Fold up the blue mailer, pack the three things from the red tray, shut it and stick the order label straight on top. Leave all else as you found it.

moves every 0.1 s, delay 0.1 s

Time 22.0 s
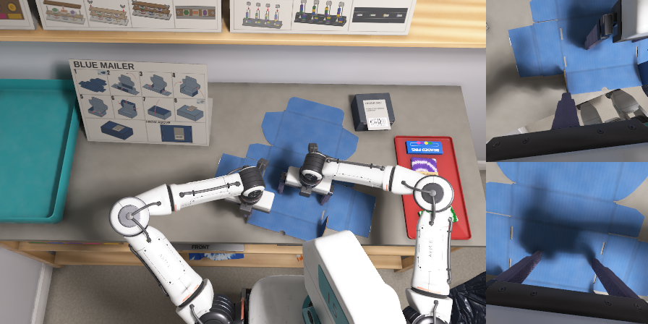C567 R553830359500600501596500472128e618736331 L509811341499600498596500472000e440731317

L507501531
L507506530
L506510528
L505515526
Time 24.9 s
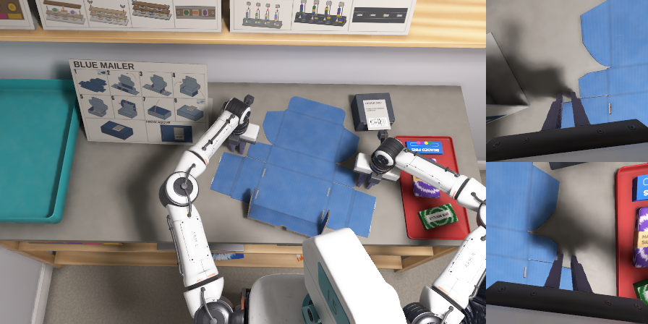C567 R606829369500600500596500470020e654739317 L501829401500600500596500471020e465748336

R499507499 L503506503
R496504501 L503504500
R494503501 L506502499
R491503502 L508502498
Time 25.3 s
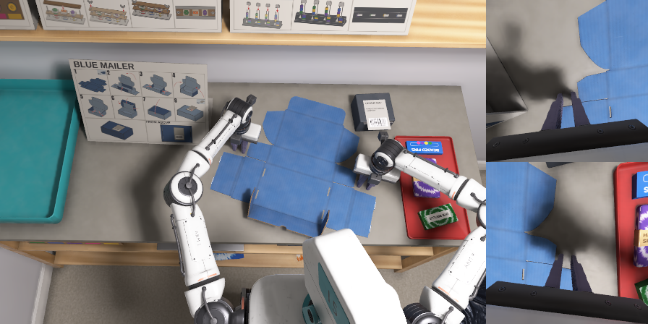C567 R606830369500600500595500469019e654740317 L503831402500600500595500469020e467750337

R491502502 L506501498
R492500502 L503499499
R496496501 L502495500
R495490501 L504489499
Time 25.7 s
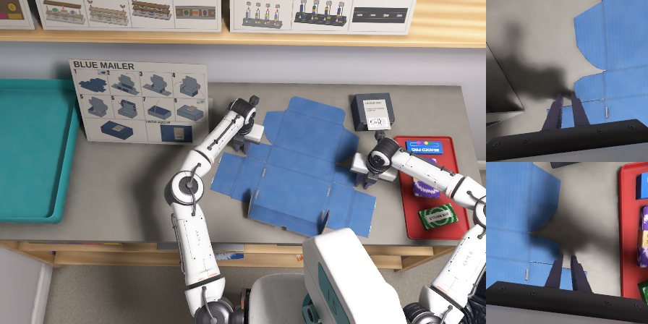C567 R604830370501600500595499469019e653740318 L505830402500600500595500469019e468750337

R494484501e497491499 L506484499
R491480502e495488499 L509480498
R488478503 L512478497
R485478504 L516479496
